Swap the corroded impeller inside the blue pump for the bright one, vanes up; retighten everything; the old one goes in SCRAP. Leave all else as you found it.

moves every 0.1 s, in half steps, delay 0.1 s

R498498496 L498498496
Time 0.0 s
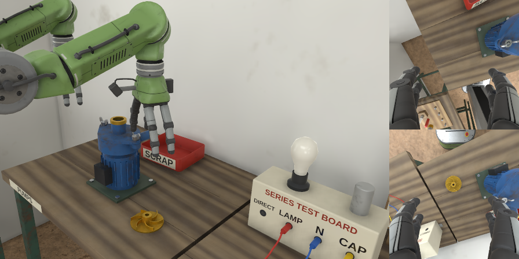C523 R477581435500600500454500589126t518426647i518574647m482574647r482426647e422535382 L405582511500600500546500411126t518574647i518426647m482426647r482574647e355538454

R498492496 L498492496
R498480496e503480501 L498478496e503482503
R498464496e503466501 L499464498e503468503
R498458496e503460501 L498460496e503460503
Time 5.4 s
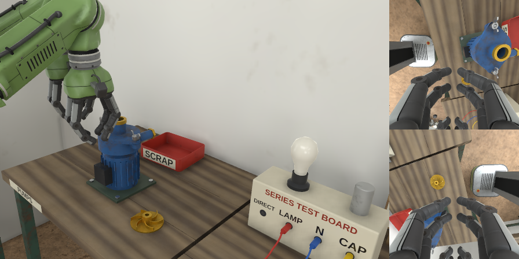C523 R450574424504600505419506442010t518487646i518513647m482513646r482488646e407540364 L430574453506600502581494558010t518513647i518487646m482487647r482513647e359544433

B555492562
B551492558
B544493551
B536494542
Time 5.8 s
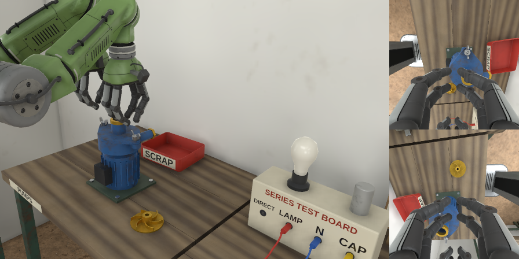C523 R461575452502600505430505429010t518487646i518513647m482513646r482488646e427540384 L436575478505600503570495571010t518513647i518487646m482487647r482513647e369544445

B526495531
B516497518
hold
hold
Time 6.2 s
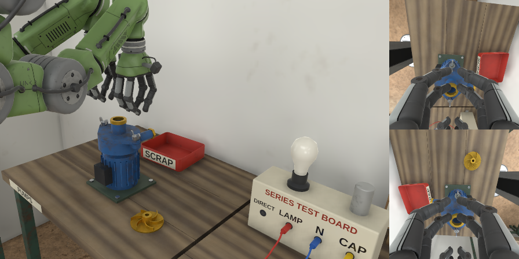C523 R464575468502600505437505423010t518487646i518513647m482513646r482488646e437540397 L436575491505600503563495578010t518513647i518487646m482487647r482513647e373544451

hold
hold
hold
hold
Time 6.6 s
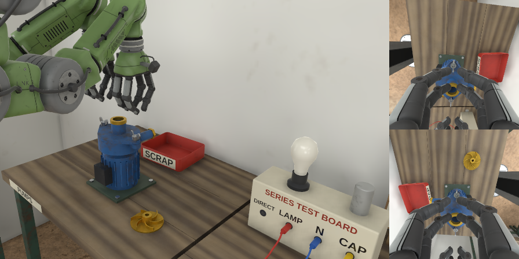C523 R463574467502600506437506423010t518487646i518513647m482513646r482488646e437540397 L435574490505600504563494578010t518513647i518487646m482487647r482513647e373544451

R499526498496504502500 L501526502497500503500
R492550493495508503500 L497550497496500506500e499518498
R489560490493510503500e499522498 L496560495496500506500e500520500
R491550491493510503500e499504498 L497552497496502506500e500516500
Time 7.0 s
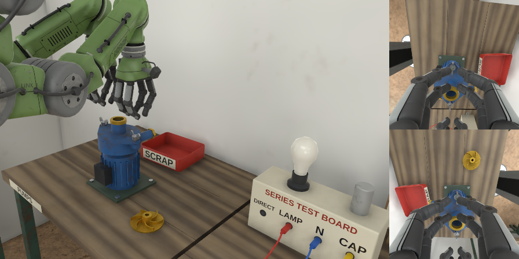C523 R463580467501600503435503424010t518487646i518513647m482513646r482488646e437543397 L436579491502600502563497578010t518513647i518487646m482487647r482513647e373546452

R495530494 L497530497
hold
hold
hold
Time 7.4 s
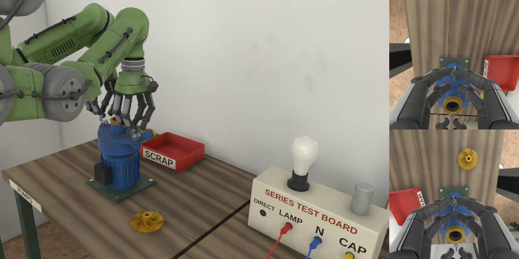C523 R462587466500600500431499427010t518487646i518513647m482513646r482488646e437544397 L435587490499600500564500577010t518513647i518487646m482487647r482513647e373548452

hold
R498512496 L499512498
R499524498500498500500 L502524499500504500500e497508499
R499530498 L502530499500506500500
R500524500502498499500t500502500i500497500m500498500r500502500 L500526500502506499500t500497500i500502500m500503500r500497500
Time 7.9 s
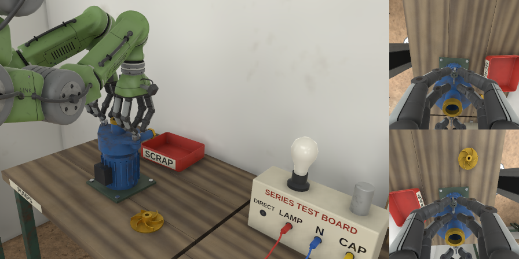C523 R462588466499600500432499427010t518487646i518513647m482513646r482488646e437546396 L435588490500600500564500577010t518513647i518487646m482487647r482513647e373549452

R499516498t500504500i500495500m500496500r500504500 L499516498t500495500i500504500m500505500r500495500
Ri500495500m500496500r500504500 Lt500495500i500504500m500505500r500495500
Rt500504500i500495500m500496500r500504500 Lt500495500i500505500m500505500r500495500
Rt500504500i500495500m500495500r500505500 Lt500495500i500499500m500500499r500495500
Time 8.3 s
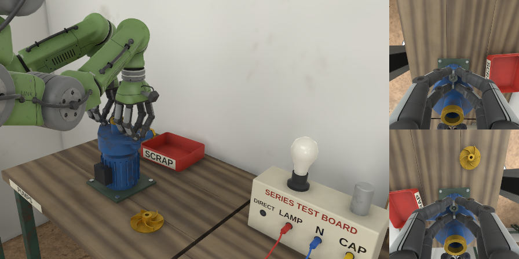C523 R462593466500600500433500426003t518490646i518509647m482510646r482490646e436548396 L436593490500600501566500575003t518509647i518489647m482490647r482510647e373551451

Rt500499500i500498500m500495500r500500499 Lt500493496i500511495m500512494r500489495
Rt500507496i500488494m500489495r500511495 Lt500479487i500531481m500532481r500470481
Rt500522488i500469480m500470481r500531481 Lt500468476i500545464m500546463r500457463
Rt500533477i500456463m500457463r500545464 Lt500466474i500547460m500547459r500455459
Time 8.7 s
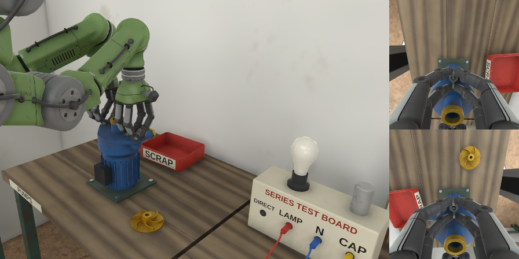C523 R462593466500600500432500426001t518490647i518508647m482508647r482491647e436548396 L436593490500600501566500575000t518506646i518491646m482491646r482506646e373551451

Rt500535474i500454458m500455459r500547459
Rt500534475 Lt500468475m500546460r500456460
hold
R499496498500496500500r500545460 L499496498500496500500
R499496498500478500500 L499496498500478500500
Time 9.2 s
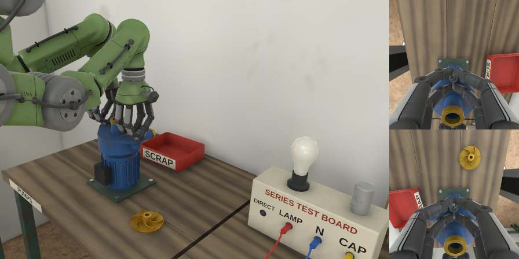C523 R462593466500600500433500426000t518493645i518506646m482506646r482493646e436548395 L436593490500600500566500575000t518505645i518492645m482493646r482505645e372551451

R499496498500454500500 L499496498500454500500
R499496498500426500500 L499496498499424498500
R499496498502408499500 L499496498502402499500
R498496496502396499500 L498496496502392499500
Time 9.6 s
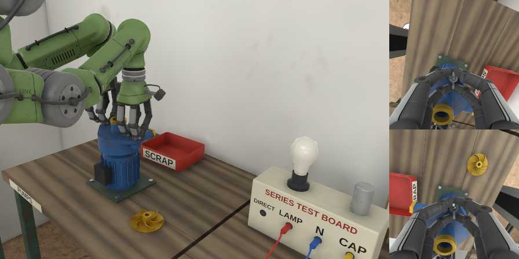C523 R462593466500600500465499406000t518493645i518506646m482506646r482493645e436546396 L436593491500600500533500595000t518505645i518492645m482492646r482505645e372549451

R498496496502394499500 L498496496500390500500e500490500
R497496499500394500500 L499496498499388498500
R497496499500394500500t500526483i500462471m500463472r500538472 L501496497502388499500t500474483i500537473m500538473r500464473e503500501
R498496496500394500500t500509496i500485493m500485493r500515493e501492502 L501496497502388499500t500491495i500515493m500515493r500486493e503504501
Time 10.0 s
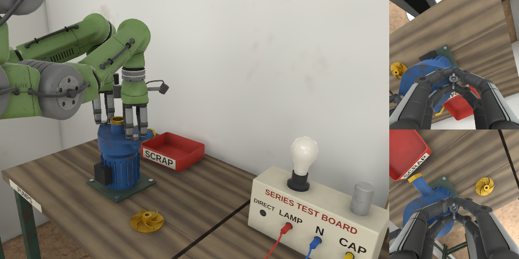C523 R462593466500600500538500407000t518493645i518506646m482506646r482493645e436542395 L435593491500600500457500590000t519505645i518493645m482493645r482505645e371546451

R498494496502404499500t500499500i500500501m500500501r500500501e500500500 L501496497500390500500t500501500i500500501m500500501r500500501e503502501
R497480497500456500500t500499500i500501500m500501500r500499500 L501496497499390498500t500501500i500499500m500499500r500501500e503498501
R497468497500514500500t500499499i500501499m500501499r500499499e502496504 L499496498500400500500t500500499i500498499m500499499r500501499e503498501
R499472498500570500500t500498500i500501499m500501499r500499499 L499482498500450500500t500500499i500497500m500498499r500501499
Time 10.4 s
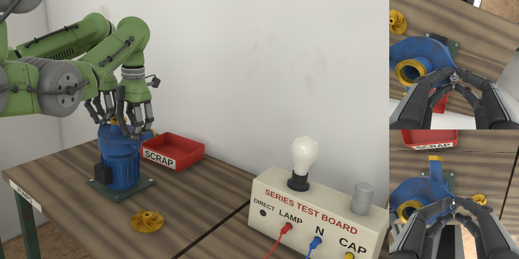C523 R462591466500600500576500435002t519491646i518509647m482509647r482491647e436541395 L436593490500600500406500534002t519510646i518492646m482490647r482508647e372547451

R499490498500602500500t500498500i500503500m500503500r500497500e503506505 L499468498500512500500i500497500r500501499e506498504
R499498498500618500500i500504500m500504500e501500502 L499474498500568500500t500499499e506504504
R499500498500620500500t500498501i500504500r500497500 L499490498500602500500t500501500r500502500
R499498498500620500500m500502500 L499498498500618500500t500502501i500499501m500499501r500503501
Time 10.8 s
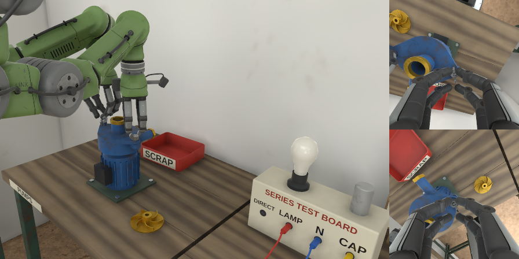C523 R462588466500600500515500401006t519489645i518511646m482511646r482489646e436541395 L436588490500600500413500549004t519509645i518489646m482489646r482509645e372546451

R499498498500620500500m500502501 L497500499500620500500t500503501i500499501r500503501e503508503
R499500498500620500500e503514505 L497500499501620502500i500499501m500499501e503498501
R499500498500620500500t500499500e502502504 L499500498501620502500i500499500m500499500e500496500
R497498499500620500500 L499498498500620500500r500501500
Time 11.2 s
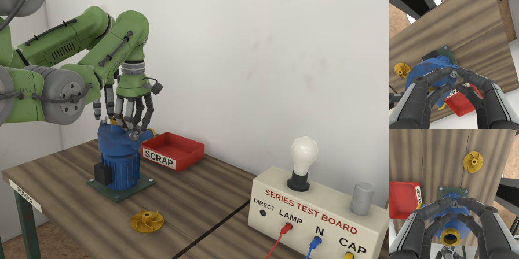C523 R463588466500600500436500423009t519488646i518513646m482513647r482487646e437545396 L436588490500600500479500598009t519512646i518488647m482488647r482512646e373548451

R497498497500620500500r500500501 L498500496500620500500e501504502
R499498498500620500500e503514505 L499498498500620500500e500498500
R499500498500620500500e502502504 L497498499500622500500e500496500
R499498498500620500500e501494502 L498496501500620500500e500498500
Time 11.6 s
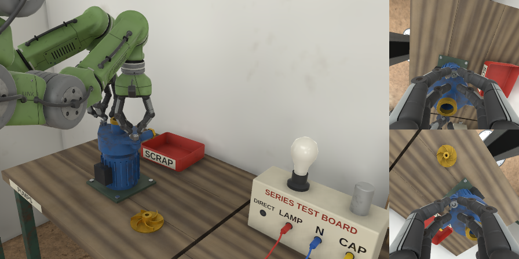C523 R462588466500600500400500497010t519487646i518513646m482513647r482487647e437548397 L436588490500600500559500581009t519513646i518487646m482487647r482513646e373548452

R497502499500616500500 L497500499500620500500
R499516498500592500500 L499498498500620500500e503502501
R499530498500556500500t500502500i500498500m500498499r500502499 L499502498500616500500
R499524498500486500500t500504499i500493498m500492497r500508497 L499516498500592500500
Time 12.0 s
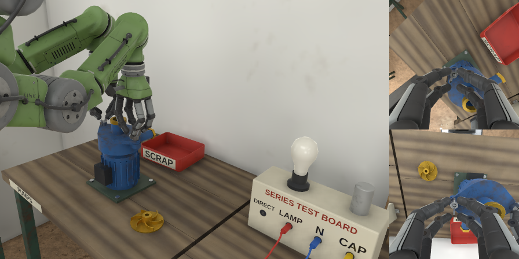C523 R462591466500600500423500563010t519487646i518513646m482513647r482487647e437549397 L436588491500600500600500509009t519513646i518487646m482487647r482513646e373549452

R497508499500424500500t500501500i500499500m500498500r500502500 L499530498500556500500t500498500i500502500m500502500r500498500
R499500498500390500500t500505498i500493497m500492497r500508497 L498524496500488500500t500495498i500507497m500508497r500493497
R499498498500382500500t500499501i500501501m500502502r500499501 L498508496502424499500t500499500i500502500m500502500r500499500
R498498496500382500500t500499501m500503501 L498498496502390499500t500495498i500508497m500509496r500492497
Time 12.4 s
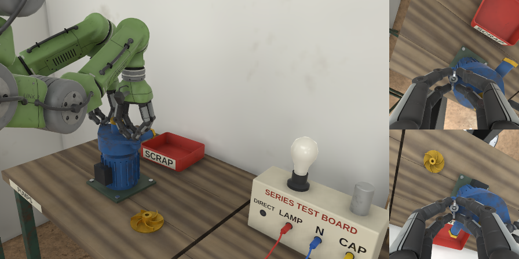C523 R462593466500600500404500528004t519490646i518511646m482508645r482490646e437550396 L436593490499600500598501482005t519511646i518489646m482489646r482511646e373552452

R498498496502382499500r500498501e499494498 L499498498499382498500t500491496i500513494m500515493r500488494
R499500498502382499500 L499498498499382498500t500490495i500514493m500516492r500486493
R499500498500382500500e501502502 L499498498500382500500t500492497i500510496m500513495r500491496
R499500498500384500500i500499500 L501498497500382500500t500494497i500509496m500511495r500492497e500492500
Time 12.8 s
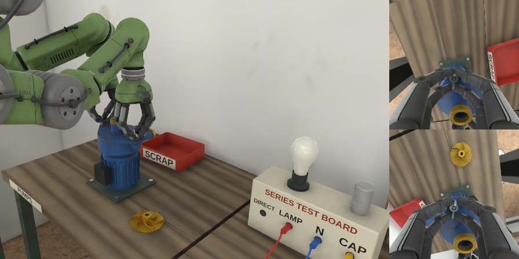C523 R462592466500600500421500439007t519489647i518512647m482511646r482487647e436547395 L435593490500600500575500566000t519508645i518493644m482491645r482506644e372548451

R499500498500384500500i500498500r500502499e501502502 L501498497502382499500e503500501
R499500498500382500500i500498499r500503499e501504502 L501498497502384499500t500495498i500507497m500510496r500493497e503502501
R499498498500382500500i500498499e501506502 L502498499500384500500m500509496r500494497e503498501
R499498498500382500500i500498499 L502498499500382500500i500506498m500508497r500495498e503502503
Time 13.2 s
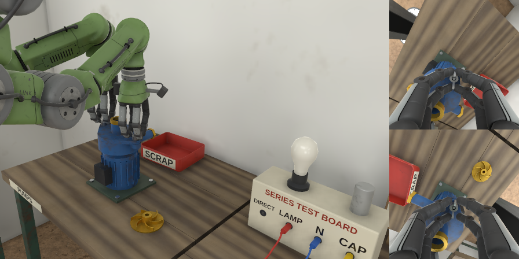C523 R462592466500600500491500400007t519489647i518512647m482511647r482487647e436547396 L435593490500600501502499600000t519509645i518493645m482491645r482507644e371547451

R499500498500382500500t500498500i500500499m500502500r500502499e500498500 L500498500500382500500t500496498i500505498e501502502
R499500498500382500500e500504500 L500498500499382498500m500507497r500496498e501500502
R499500498500390500500 L500498500499384498500t500497499i500503499m500505498r500497499e500500500
R499498498500428500500r500502498e500500500 L502498499500382500500t500499500i500501500m500502500r500499500e503500501
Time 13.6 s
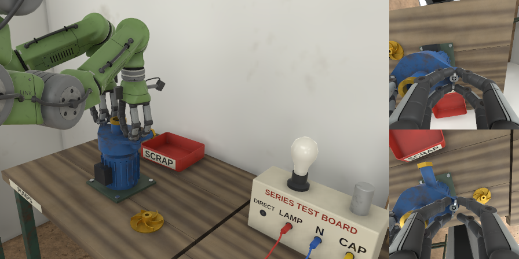C523 R462593466500600500559500420009t519488647i518512647m482512646r482487647e436547396 L435593490500600500435500576000t519509645i518493645m482491646r482507645e372547451

L500498500500390500500t500501500i500499500m500499500r500501500e503500501
L500498500500428500500m500499500
Rr500502499 L499498498500472500500i500499500
R499498498 Li500499500
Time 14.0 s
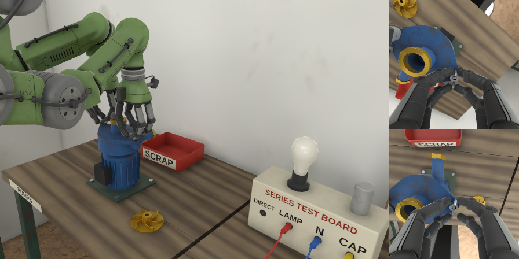C523 R462593466500600500581500442010t519487647i518513647m482513647r482487646e436547396 L436592490500600500401500514004t519512646i518492645m482489646r482508645e372546451

hold
hold
R499482498500518500500 L499482498500518500500t500498499m500501499
R499466498500540500500r500503500 L499468498500542500500
R500470500502574499500r500502500 L499472498502576499500t500498499
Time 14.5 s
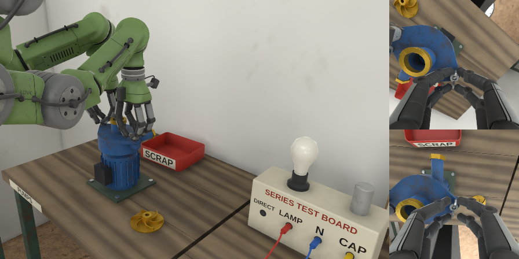C523 R462592466500600500579500439010t519487647i518513646m482513647r482487646e436547396 L436591490500600500402500518004t519512646i518492645m482489646r482508645e372546451

R499490498500602500500i500501500r500499501 L497490499501602502500t500500501i500498500m500499500r500502500
R497498499500618500500 L499500498501616502500t500502501i500497501m500498501r500503501
R497500499500620500500e501506502 L499500498500620500500i500497501m500498501r500504501
R500500500500620500500 L499500498500620500500i500497501m500498501r500503501e503506501
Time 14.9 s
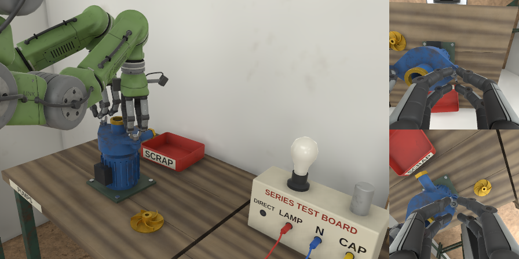C523 R462588466500600500536500407009t519487647i518513646m482513647r482488646e437549397 L436588490500600500425500566004t519510646i518491645m482489645r482509645e373547451

R499500498500620500500e501502502 L497498499500620500500i500498501r500502501e500494500
R499498498500620500500e500498500 L499498498500620500500t500501500
R497498497500620500500e500496500 L499498498500620500500e503500501
R499498498500620500500e501500502 L499498498500620500500e500496500
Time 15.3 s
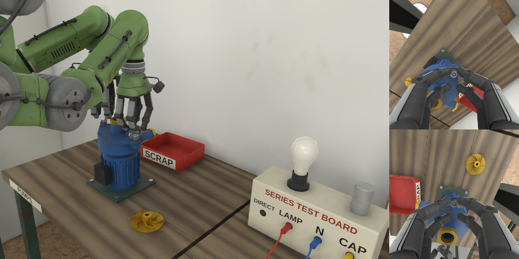C523 R462588466500600500445500417010t519487647i518513646m482513647r482487647e437549397 L436588490500600500511500599009t519512646i518487646m482487646r482513646e373548452

R499498498500620500500e501500502 L497498499500620500500e499492498
R499500498500620500500e500498500 L497500499500620500500
R499500498500622500500e501500502 L499498498500622500500e503502501
R497500499500620500500e501502502 L499498498500620500500e503496501
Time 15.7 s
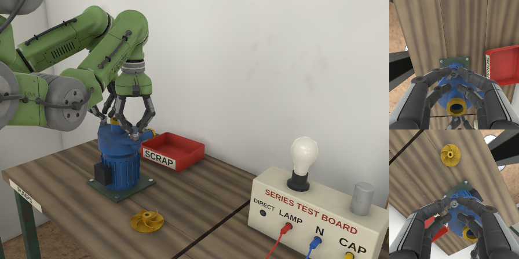C523 R462588466500600500401500486010t519487647i518513646m482513647r482487647e437549397 L436588490500600500581500558010t519513646i518487647m482487646r482513646e373548452

R499500498500616500500 L499502498502614499500
R499516498500592500500e500504496 L499516498502592499500e503534501
R499530498500556500500t500502500i500498500m500498500r500502500 L499530498500556500500t500498500i500502500m500502500r500498500
R497524499500486500500t500503499i500496499m500495499r500505499 L497524499500488500500t500495498i500508497m500508497r500492497
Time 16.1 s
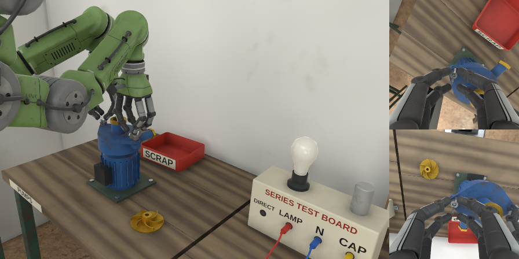C523 R462589466500600500420500560010t519487647i518513646m482513647r482487647e437550397 L436589490500600501599500484010t519513646i518487647m482487646r482513646e373551452

R497506499502424499500t500509496i500487495m500487494r500513494 L497508499500424500500t500499500i500501500m500501500r500499500
R499500498500390500500t500502499i500498499m500498499r500503499 L498500496500388500500t500495498i500508496m500509496r500492497
R499498498500382500500t500498501i500501501m500503502r500499501 L498498496500382500500t500490496i500514494m500516493r500487494
R499498498500382500500t500496502m500504502r500498501e499488498 L499498498502382499500t500488494i500517491m500520490r500483491
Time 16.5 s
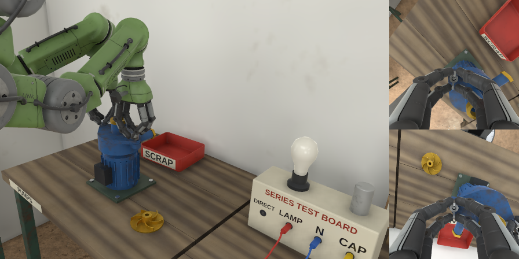C523 R462593466500600500404500528001t519492645i518509645m482507644r482491646e436549396 L436592491500600500598500520003t519510646i518492645m482489646r482508645e373551451

R498498496500382500500r500499501e499498498 L501498497502384499500t500490495i500514493m500517492r500486493e497484499
R499500498500382500500e500506500 L501498497502382499500t500492497i500512495m500514494r500489495
R499500498500382500500t500501500i500499500e501508502 L501498497499382498500i500510495m500513494r500490495e500492500
R499500498500382500500t500501500r500502499e501506502 L502498499499382498500t500493497i500510496m500512495r500491496e501498502
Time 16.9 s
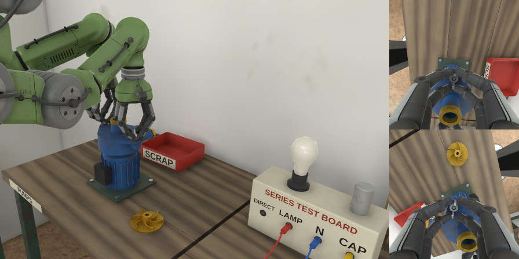C523 R462592466500600500410500457007t519489647i518512647m482511646r482487647e436547396 L435593490500600501560500580000t519509645i518494644m482491645r482506644e372547451

R499500498500382500500i500498500e501506502 L502498499500382500500t500494497i500508496m500510495r500492496e503502501
R499498498500382500500r500503499 L502498499500384500500t499496498i500507497m500509496r500494497e503502501
R499498498500382500500r500504499e499494498 L500498500500384500500i500505498m500508497r500495498e501502502
R499500498500382500500i500497499 L500498500500382500500m500507497r500495498
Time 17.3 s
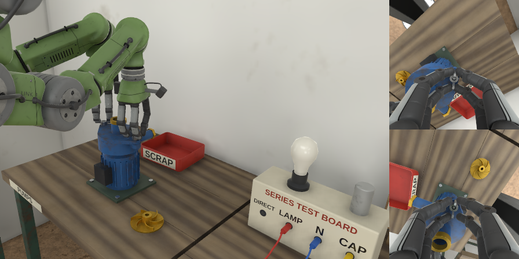C523 R462592466500600500481500402007t519489647i518512647m482511647r482487647e436548396 L435593490500600500472500596000t519509645i518494645m482491645r482507644e372547451

R499500498500382500500t500497500i500499499m500502500r500502498e500502500 L500498500502382499500t500497499i500504499m500506498r500496499e500496500
R499498498500384500500i500500499r500502498 L500498500502382499500t500499499i500501499m500502499r500499499e503506501
R499496498500394500500t500498500e501502502 L500494500500394500500t500501500i500499500m500499500r500500499
R499482498500446500500 L500482500500448500500r500501500e504496505
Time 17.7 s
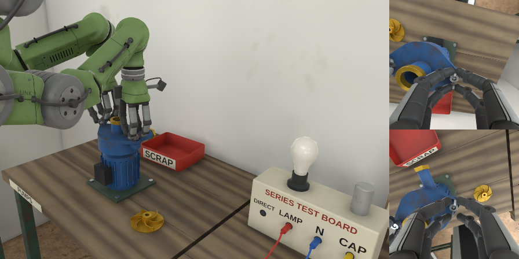C523 R462592466500600500559500420009t519487647i518512647m482513647r482487647e436547396 L435592490500600501410499544001t518510646i518493645m482491646r482507645e372547451

R500468500500510500500 L500468500500512500500e506500504
R499472498500570500500e503490507 L499474498500568500500e506506504
R498488496500604500500i500501500r500500501 L498488496500602500500i500498500m500499500r500502500
R497500497500618500500i500501500r500499501 L498498496500618500500t500501500i500496501r500503501
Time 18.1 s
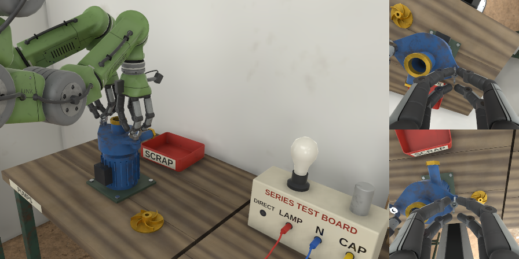C523 R463588466500600500563500422009t519487647i518512646m482513647r482489646e437546397 L436588491500600500408499540002t518511646i518493645m482490646r482508645e373546451

R500500500500620500500e503512505 L499498498500620500500t500502501m500498501r500504502e503508503
R500498500500620500500r500499500e502500504 L498500501500620500500i500497502e501498502
R499498498500620500500 L497500499500620500500i500498501
R497500497500620500500e501510502 L497500497500620500500e500500500
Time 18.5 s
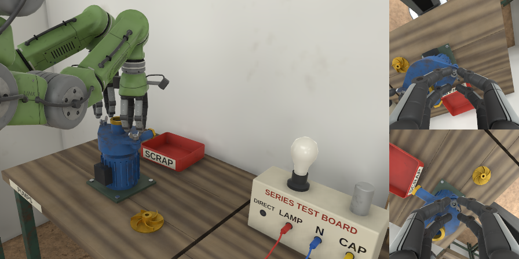C523 R462588466500600500494500400010t519487647i518513646m482513647r482488647e437548397 L436588490500600500459500591007t518512646i518489646m482488646r482511646e373548452

R497500499500620500500e501506502 L499498498500620500500i500499500r500501500e502496499
R499498498500620500500e500498500 L499498498501620502500
R499500498500620500500e500500500 L499500498501620502500e503504501
R499500498500620500500e500500500 L499498498500622500500m500499500e500498500
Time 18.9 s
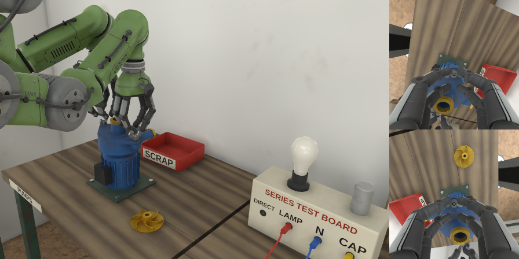C523 R462588466500600500415500447010t519487647i518513646m482513647r482487647e437549397 L436588490500600500550500586009t518513646i518487646m482488646r482513647e373548452

R500498500500620500500e501500502 L499498498500620500500e497494499
R499498498500620500500e500496500 L497500499500620500500
R499500498500616500500e500498500 L497502499500616500500e503508503
R497516497500592500500e499506498 L499514498500592500500e501502502
